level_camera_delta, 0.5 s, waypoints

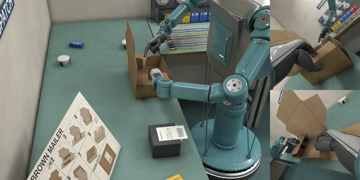R 121 887 1549, 26 17 -95, -95 23 -21, 0, tips 33 78 94, 18 125 113, 6 40 64. L 81 911 1298, -15 83 54, 22 56 -80, 42, tips 15 -18 125, 21 -75 125, 4 -75 125. Base. Camera 1753, -1 59 81, 100 1 0

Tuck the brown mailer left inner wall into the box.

R538522508500500499500t501500501i511485508m500500500 L500506501499500499499t499499500i500500500m499498502 B500500500
